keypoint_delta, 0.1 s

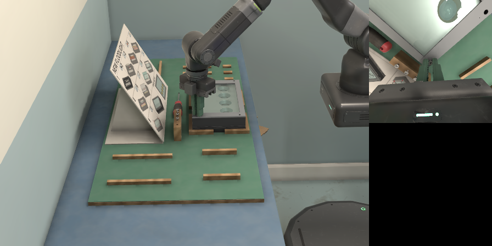R 19 844 1589, 0 100 -1, 76 -1 -65, 9. Base. Camera 932, -1 49 87, 100 3 0

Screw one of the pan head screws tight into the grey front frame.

R499501500502500515499500486 B500500500
